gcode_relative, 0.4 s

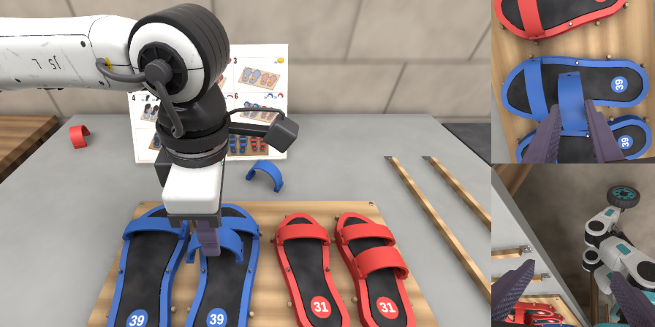R 210 -549 102, 7 61 -79, -99 11 0, 103. L 325 121 119, 0 0 -100, -96 -27 0, 31. Base. Camera 151 22 435, 72 20 -66, 26 -96 0

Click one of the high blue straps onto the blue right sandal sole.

T2 G91 G1 X-5.2 Y-10.1 Z-4.3 A-0.2 B-0.1 C0.0 S21.4
